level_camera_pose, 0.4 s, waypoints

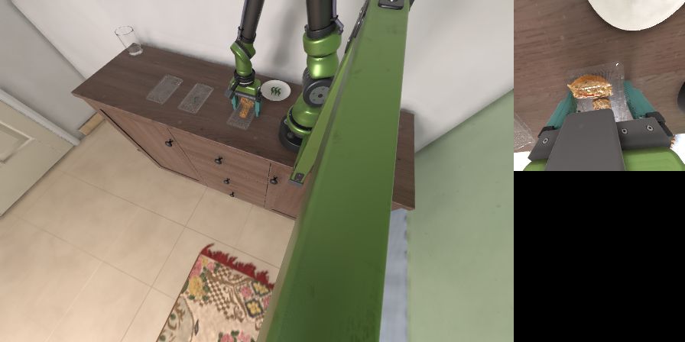R -39 508 529, 0 100 0, 93 0 -37, 86. Camera 525, 0 90 44, 100 0 0
R490627382500600500593500463086

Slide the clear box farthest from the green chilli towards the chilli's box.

R488626383500600500593500463084
